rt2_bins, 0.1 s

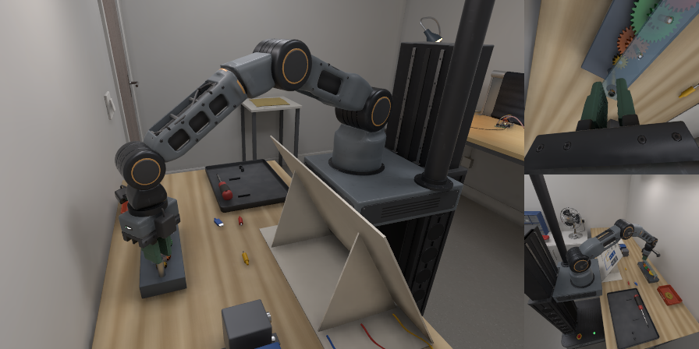R 622 185 97, -1 0 -100, -73 -69 1, 16. Base. Camera 566 717 498, -26 -86 -43, -96 29 -1

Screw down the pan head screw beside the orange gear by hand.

0 128 128 128 129 128 170 212 128 128 128
